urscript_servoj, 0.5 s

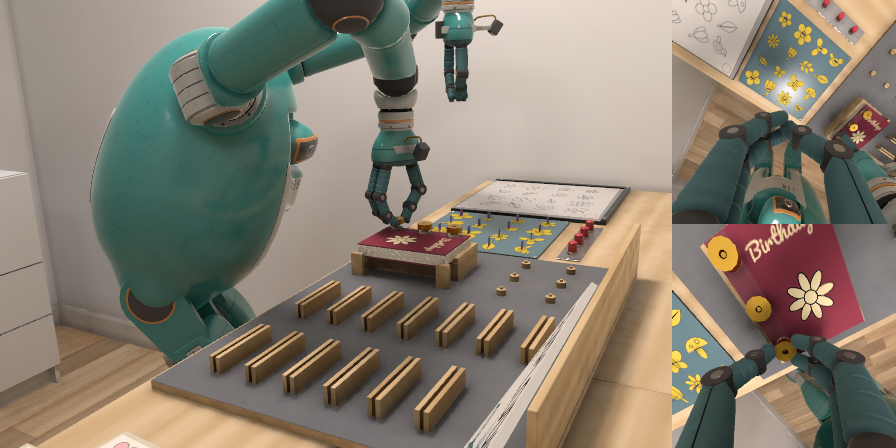R joints -51 137 73 134 99 -69 -132, 326 -203 89, -1 -3 -100, -87 -50 3, 15, tips 0 -17 145, 12 16 146, -12 15 146. L joints 122 35 -60 84 -78 108 -11, 468 -18 276, 0 0 -100, -1 -100 0, 0, tips 0 5 144, 12 -4 147, -12 -4 147. Torso joints 419. Base. Camera 208 -1293 375, 1 97 -26, 100 -2 -5
servoj([-0.8912, 2.3995, 1.2714, 2.3378, 1.7303, -1.2008, -2.3066]) # right
rq_move(225) # right
set_thumb([0.000, -0.017, 0.145]) # right
set_index([0.012, 0.016, 0.146]) # right
set_middle([-0.012, 0.015, 0.146]) # right
servoj([2.1254, 0.6099, -1.0439, 1.4644, -1.3685, 1.8926, -0.2005]) # left
rq_move(255) # left
set_thumb([0.000, 0.005, 0.144]) # left
set_index([0.012, -0.004, 0.147]) # left
set_middle([-0.012, -0.004, 0.147]) # left
set_torso([0.419])
set_base([0.000, 0.000, 0.0000])

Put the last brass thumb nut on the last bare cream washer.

servoj([-0.8557, 2.3948, 1.2191, 2.3214, 1.7661, -1.1640, -1.1967]) # right
rq_move(254) # right
set_thumb([0.000, -0.005, 0.141]) # right
set_index([0.012, 0.005, 0.142]) # right
set_middle([-0.012, 0.007, 0.144]) # right
servoj([2.1221, 0.6098, -1.0451, 1.4646, -1.3694, 1.8908, -0.2016]) # left
set_thumb([0.000, 0.003, 0.144]) # left
set_index([0.012, -0.001, 0.145]) # left
set_middle([-0.012, -0.001, 0.146]) # left
